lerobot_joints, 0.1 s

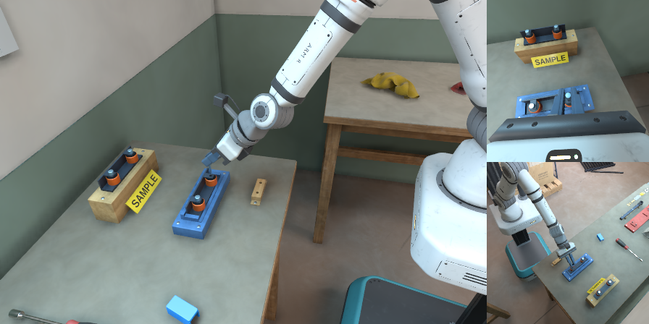R joints -20 31 118 -136 17 -32, 654 168 117, 71 5 -71, 7 -100 1, 11. Torso joints 514. Camera 289 716 599, 35 -71 -61, -91 -42 -4
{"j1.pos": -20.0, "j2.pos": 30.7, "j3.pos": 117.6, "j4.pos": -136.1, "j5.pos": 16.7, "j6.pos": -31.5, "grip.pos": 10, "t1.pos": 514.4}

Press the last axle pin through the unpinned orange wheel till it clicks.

{"j1.pos": -20.0, "j2.pos": 31.0, "j3.pos": 117.5, "j4.pos": -136.6, "j5.pos": 16.8, "j6.pos": -30.9, "grip.pos": 0, "t1.pos": 514.4}
